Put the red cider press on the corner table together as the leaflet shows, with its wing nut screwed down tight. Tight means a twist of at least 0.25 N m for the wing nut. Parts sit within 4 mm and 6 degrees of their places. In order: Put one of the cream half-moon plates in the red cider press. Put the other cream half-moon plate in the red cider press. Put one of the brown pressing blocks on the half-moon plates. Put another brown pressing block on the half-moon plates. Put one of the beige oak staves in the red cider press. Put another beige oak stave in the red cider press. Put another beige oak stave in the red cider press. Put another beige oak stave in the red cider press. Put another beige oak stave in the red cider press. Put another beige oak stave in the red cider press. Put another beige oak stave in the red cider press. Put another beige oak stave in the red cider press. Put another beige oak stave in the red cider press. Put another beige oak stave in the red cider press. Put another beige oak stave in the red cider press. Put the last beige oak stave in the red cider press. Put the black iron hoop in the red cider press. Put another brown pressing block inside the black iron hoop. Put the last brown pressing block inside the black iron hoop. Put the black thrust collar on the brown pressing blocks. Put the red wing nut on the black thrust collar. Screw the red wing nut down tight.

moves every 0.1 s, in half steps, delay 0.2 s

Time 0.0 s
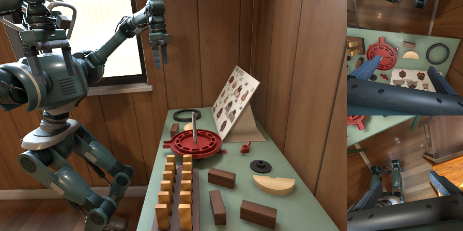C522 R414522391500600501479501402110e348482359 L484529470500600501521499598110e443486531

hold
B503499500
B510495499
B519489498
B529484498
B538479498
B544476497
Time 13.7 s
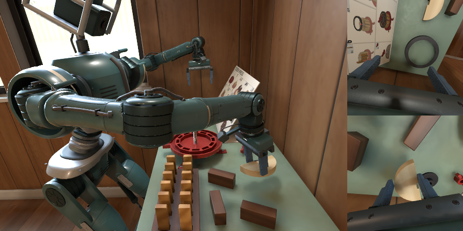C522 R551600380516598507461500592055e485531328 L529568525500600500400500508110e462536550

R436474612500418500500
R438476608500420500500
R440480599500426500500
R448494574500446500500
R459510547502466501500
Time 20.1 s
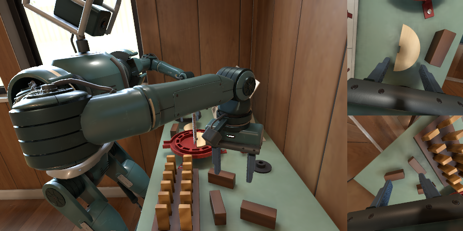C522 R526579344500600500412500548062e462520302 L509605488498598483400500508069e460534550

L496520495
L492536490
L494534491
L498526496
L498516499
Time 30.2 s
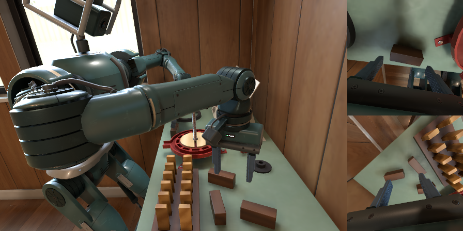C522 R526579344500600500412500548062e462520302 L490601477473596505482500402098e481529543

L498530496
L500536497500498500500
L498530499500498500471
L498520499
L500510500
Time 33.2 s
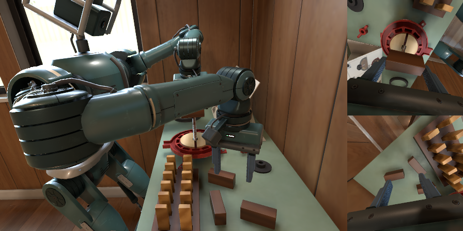C522 R526579344500600500412500548062e463520302 L511565419502596528400500507083e517504478

L499592512
L501564516
L501536516
L499516509
hold
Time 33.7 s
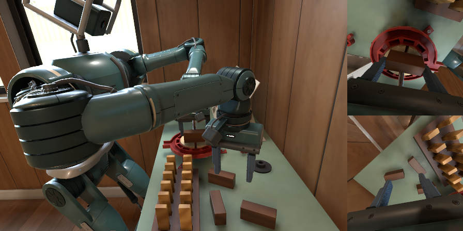C522 R526579344500600500412500548062e463520302 L511589421502596527400500507083e521517477

hold
hold
L502500504501500498500
L504504508504500498500
L504506505
L502506501
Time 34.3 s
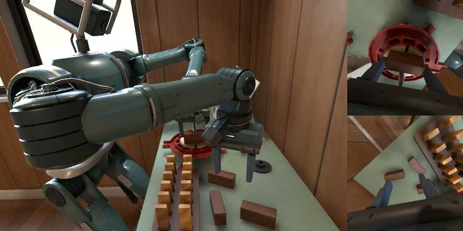C522 R526579344500600500412500548062e463520302 L511591423502596528400500507083e521518478

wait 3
L500500500
L500504500
L500506500
L500500500
hold
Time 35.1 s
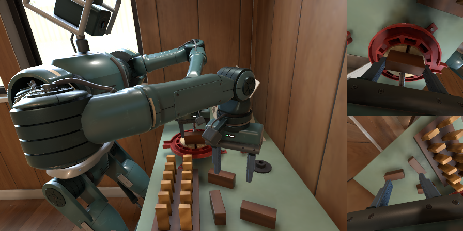C522 R526579344500600500412500548062e463520302 L512592423502596529400500507083e521519478

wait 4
L500500500500500500510
L500500500500500500508
hold
hold
R502502501500506500483 L498494499
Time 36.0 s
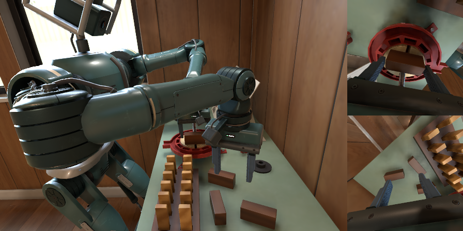C522 R526579344500600500412500548062e463520302 L512592423502596529400500507093e521519478

R506512502503524500500 L499478494
R515524503504544498500 L500468497498498499500
R521534505506568495500 L498474520497490500500
R524542507506584492500 L496484551494482501500
R527544507504590491500 L496488583493474500500
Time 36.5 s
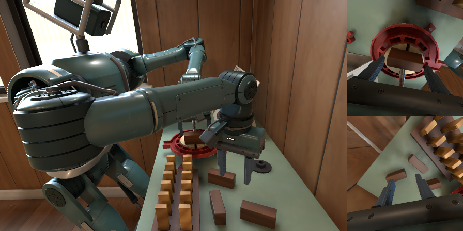C522 R528581344501600502423500563045e463521302 L511587422503596528400501507091e520517478

R530544506504592491500 L496490603491468499500
R528544505501592491500 L495490611490464500500
R525544503500588490500e518506515 L495490614491464499500
R523538502499578492500e518508515 L496490617491464499500
R519532501499564492500e519512518 L496488617492464497500
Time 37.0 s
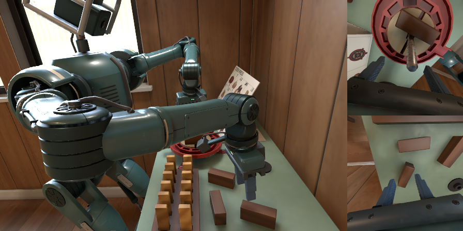C522 R534592346510599502488500599045e466527304 L510584442497598522401501484091e513516508

R512528501499544494500 L497488615492464497500e385530612
R507518500500526497500 L497490615492464497500
R504506501498512499500 L498488618492462494500
L499490619495462494500
R500498500500500500500 L499488616495464494500
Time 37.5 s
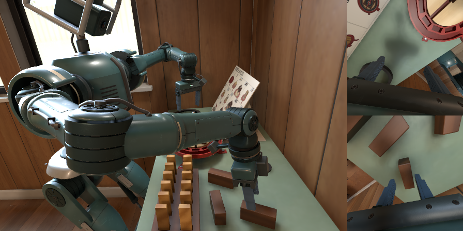C522 R540602346516598493547499588045e471528308 L508581477494599509414500448091e483524541

L499488612495466494500
L500490598496470495500e413544509
L501494579498476496500e440534502
R500502500 L502496556498484496500
L500496534500490497500
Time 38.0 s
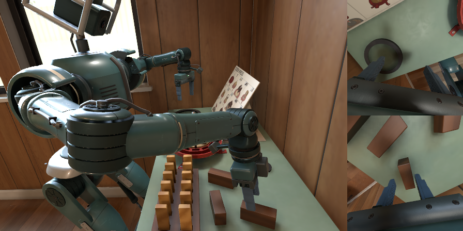C522 R539602346515598492548500588045e471528308 L507578505498600501434499425091e450538551

L501498516
hold
hold
hold
hold
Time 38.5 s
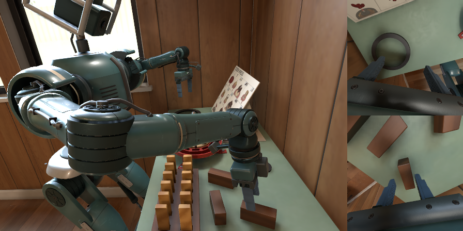C522 R539602346515598492548500588045e471529308 L507578516500600499443499418091e444541551

hold
hold
R501500498
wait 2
R493520510500498500500
R487540518
R491542513500498500500
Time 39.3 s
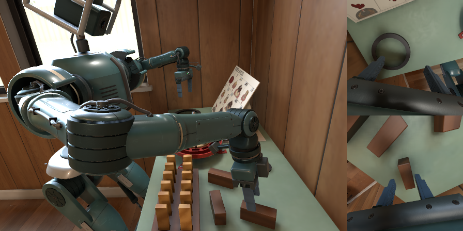C522 R540602346515598492548500588045e471529308 L507578516500600499443499418091e444541551

R497532505500498500470
R499520502
R500508500
hold
R500500500
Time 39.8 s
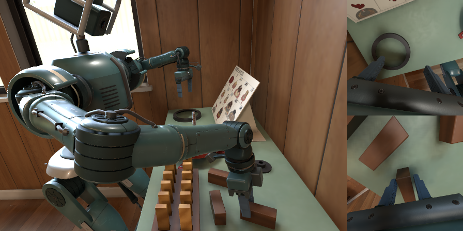C522 R538611349515599492546500589034e472533309 L507578516500600499443499418091e444541551

hold
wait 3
R500478500
R499456504
R492446521500498500500
R482446546500494500500
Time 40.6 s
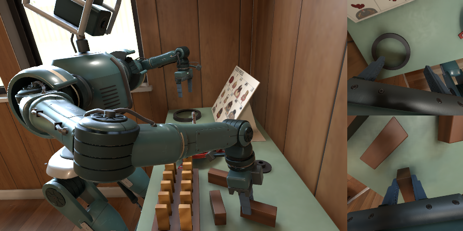C522 R538610349515599492546500589029e472532309 L507578516500600499443499418091e444541551

R475438573500490500500
R469430593500486500500
R464430600500486500500
R463430601500486500500
R463432601500486500500
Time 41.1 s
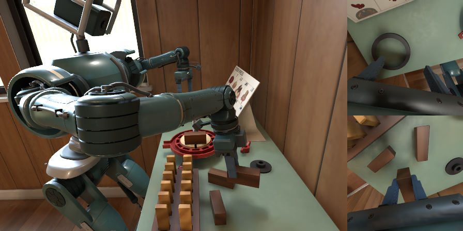C522 R531591367517598494539500592029e474524312 L507578516500600499443499418091e444541551

R464432604500486500500
R462436606502486501500
R462440606502486501500
R461444607500486500500e526458577
R462448610500486500500
